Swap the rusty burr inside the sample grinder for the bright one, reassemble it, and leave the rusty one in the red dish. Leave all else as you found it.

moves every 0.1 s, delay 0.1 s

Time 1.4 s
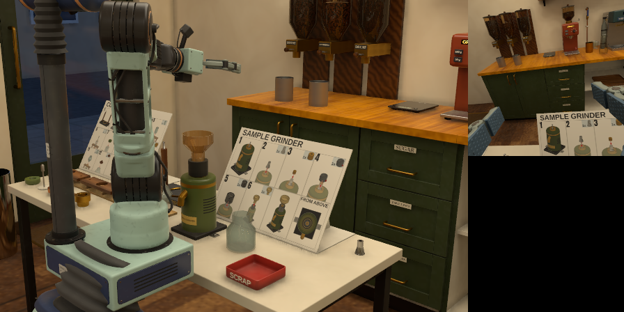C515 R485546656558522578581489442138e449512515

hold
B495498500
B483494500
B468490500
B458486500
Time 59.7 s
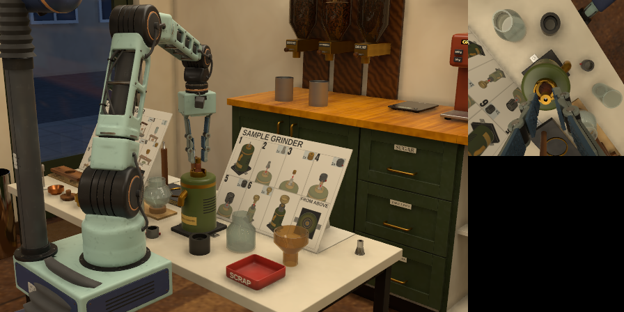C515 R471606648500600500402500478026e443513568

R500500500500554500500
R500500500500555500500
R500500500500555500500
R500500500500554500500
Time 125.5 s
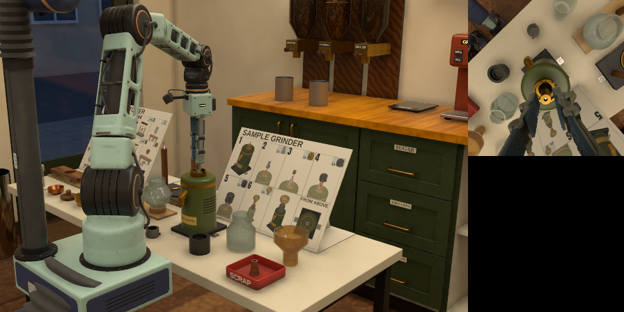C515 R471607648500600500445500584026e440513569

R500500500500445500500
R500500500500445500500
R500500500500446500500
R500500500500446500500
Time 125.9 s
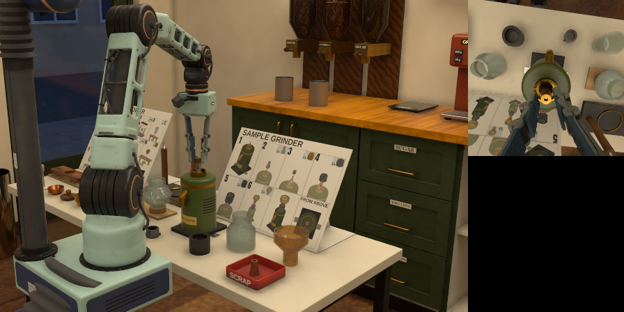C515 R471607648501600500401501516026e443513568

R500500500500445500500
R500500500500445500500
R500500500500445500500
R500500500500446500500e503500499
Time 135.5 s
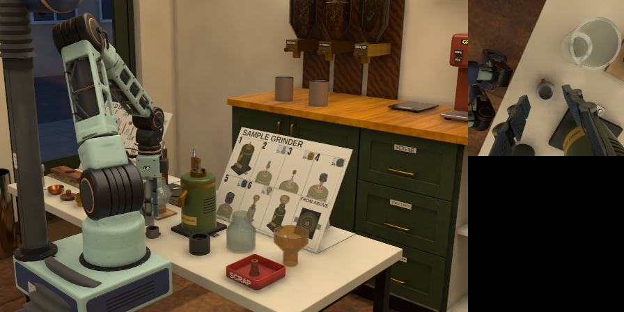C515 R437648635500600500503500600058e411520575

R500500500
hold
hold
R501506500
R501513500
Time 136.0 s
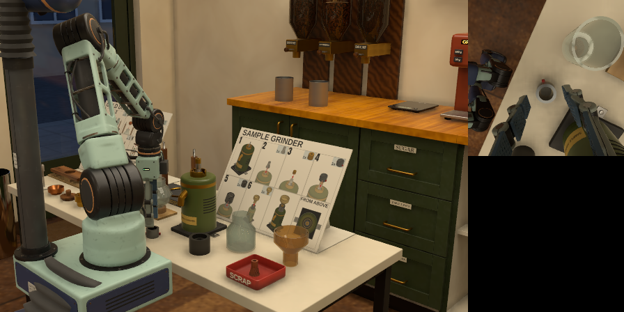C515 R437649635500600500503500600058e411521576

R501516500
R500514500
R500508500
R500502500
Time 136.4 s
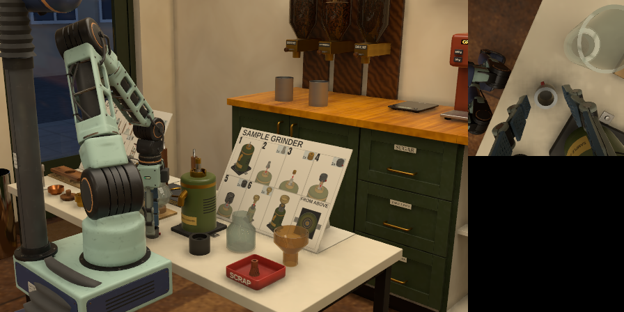C515 R438655635500600500503500600058e411523580

hold
R500500500500500500471
R500500500
hold
hold
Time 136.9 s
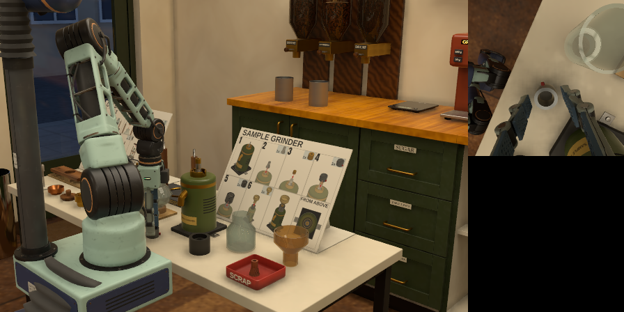C515 R438655635500600500503500600042e411523580

hold
hold
hold
R500500500500500500504
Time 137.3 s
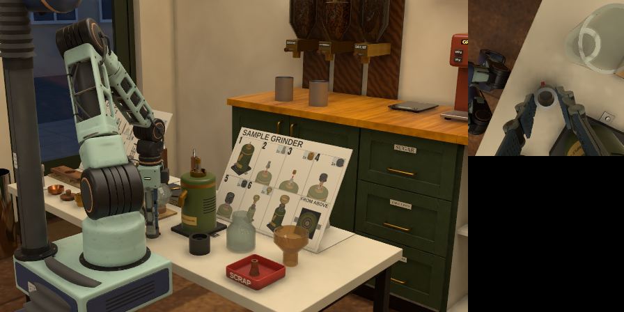C515 R438655635500600500503500600036e411523580

hold
hold
hold
hold
R500491501
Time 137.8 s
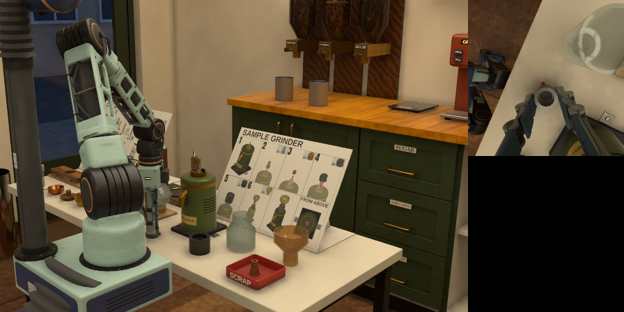C515 R438655635500600500503500600036e411523580

R500481501500501500500
R499468503500504500500
R500457507500507500500
R500450512499511500500
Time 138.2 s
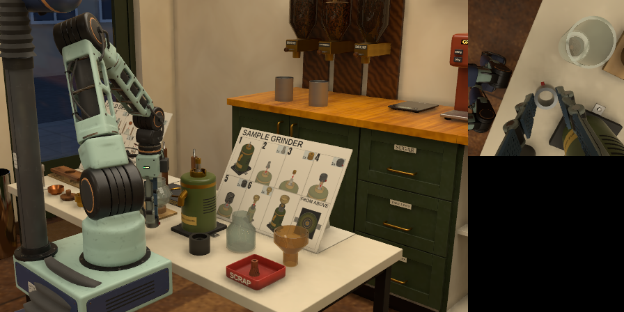C515 R438642637500600501508499600036e411518572

R501449517499514500500
R503451520500515500500e498498494
R506450523500516500500
R510452523500516500500
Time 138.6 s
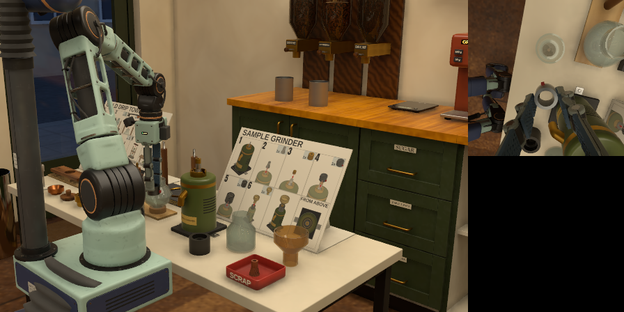C515 R439619645500600501531500595036e411516569

R517454521500516500500
R525456516500516500500
R533460509500516500500
R541468500500516500500
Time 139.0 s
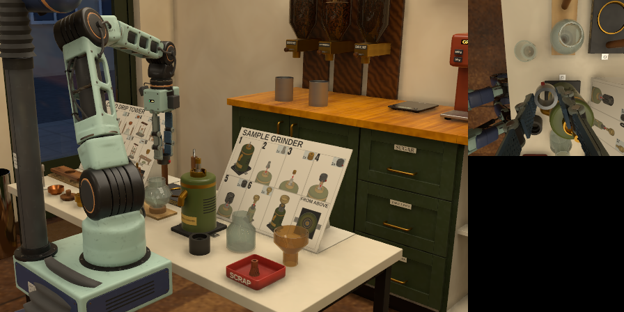C515 R449600652500600500553500585036e415517572

R545477493500515500500
R544488490500511500500
R538498490500507500500e510503507
R525506494500504500500e504504508
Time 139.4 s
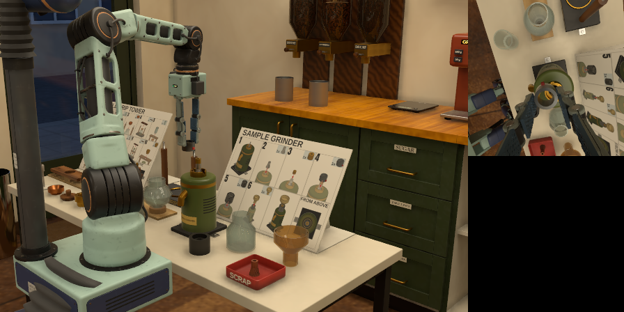C515 R468594648499600500567500575036e420518575

R511510499e501503506
R504507500e500501503
hold
hold
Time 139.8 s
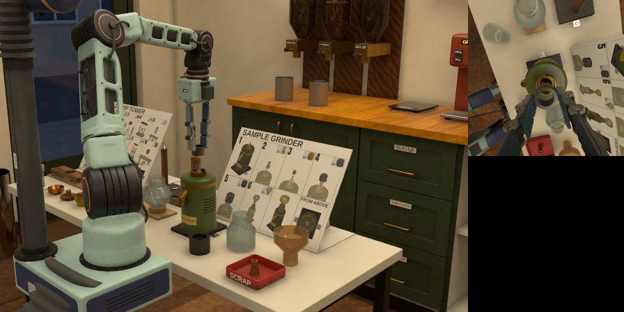C515 R471597648499600500568500574036e421518576

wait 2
R499501500
R499502500
R500503500
R500504500
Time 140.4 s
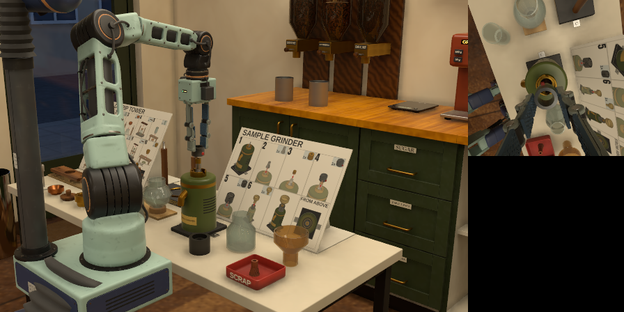C515 R471598648500600500568500574036e421518576

R500505500
R500505500
R500505500
R500505500
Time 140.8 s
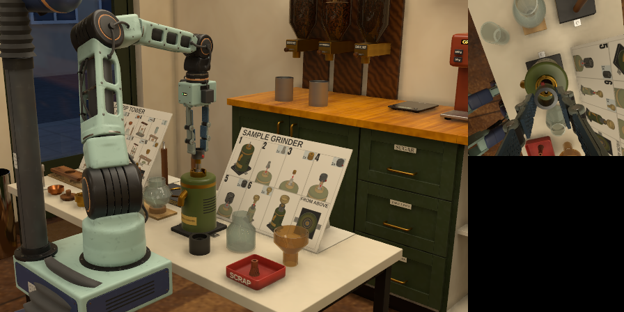C515 R471600648500600500568500574036e420519577

R500505500
R500505500
R500505500
R500505500
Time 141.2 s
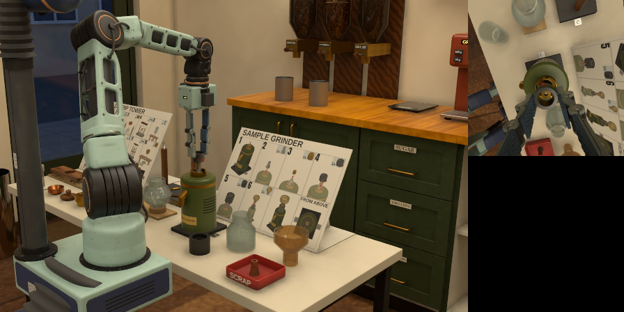C515 R471602648499600500568500574036e420519577

R500505500
R500505500
R500505500
R500505500
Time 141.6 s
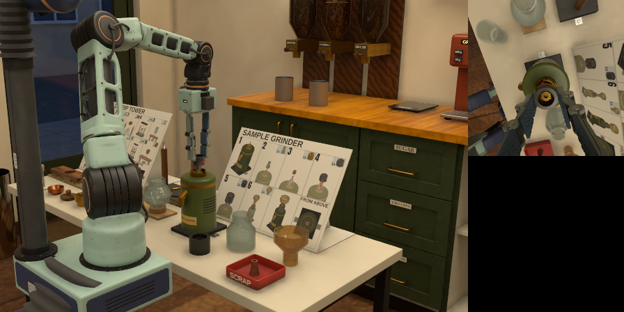C515 R471605648499600500568500574036e420520578

R500506500
R500506500
R500505500
R500505500
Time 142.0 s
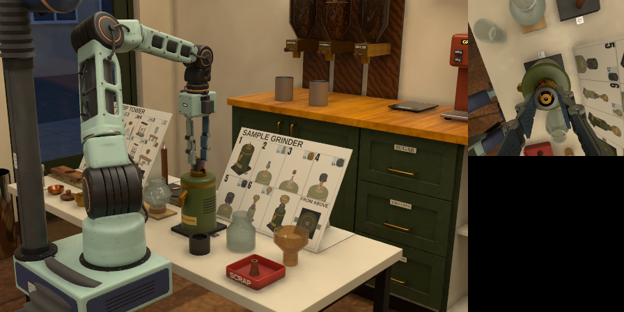C515 R471607648499600500568500574036e420520579

R500505500500501500500
R500505500
R500505500
R500505500
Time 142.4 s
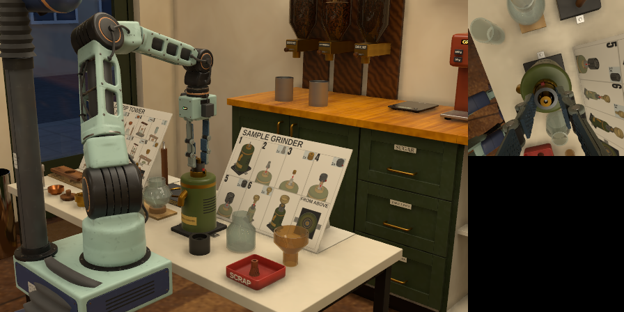C515 R471610648499600500568500573036e420521579

R500505500
R500505500
R500506500
R500500500
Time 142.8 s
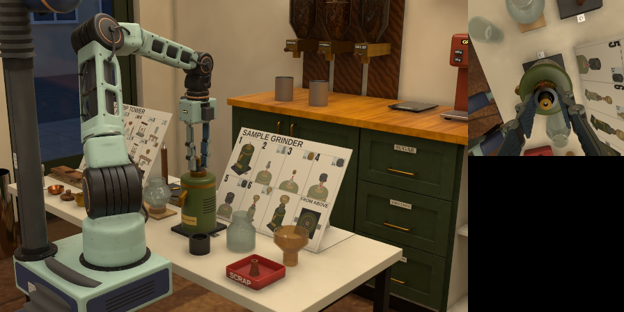C515 R471612648500600501568500573036e420521580

hold
hold
hold
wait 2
R499500500500500500521
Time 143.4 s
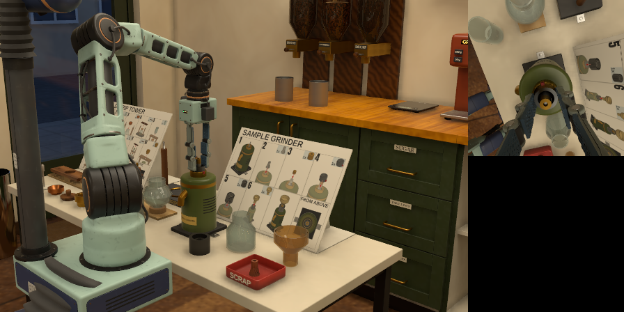C515 R471612648500600501568500573036e420521580

hold
hold
hold
R500499500
